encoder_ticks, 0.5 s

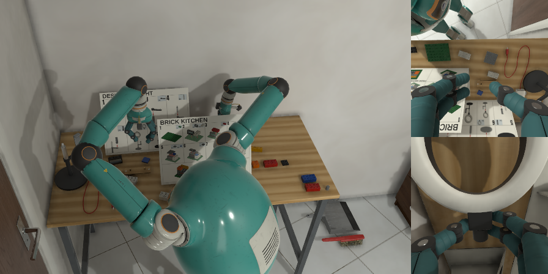R joints 86 131 -97 105 121 -55 -148, 292 -592 79, 13 11 -99, -63 78 0, 23, tips 0 -21 144, 12 22 146, -12 17 145. L joints 143 36 -68 89 124 -103 -54, 357 -55 368, -1 0 -100, 82 57 -1, 28, tips 0 23 145, 12 -22 147, -12 -22 147. Torso joints 419. Base. Camera -398 847 1416, 35 -66 -67, -87 -50 3
3021,3544,948,3245,3420,1417,369,23,0,-21,144,12,22,146,-12,17,145,3672,2462,1277,3059,3459,874,1433,28,0,23,145,12,-22,147,-12,-22,147,419,0,0,2048

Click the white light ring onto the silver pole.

3052,3578,1214,3240,3434,1146,500,8,0,11,128,12,-6,134,-12,-5,136,3706,2475,1310,3187,3525,919,1564,29,0,23,145,12,-23,147,-12,-22,146,420,0,0,2048
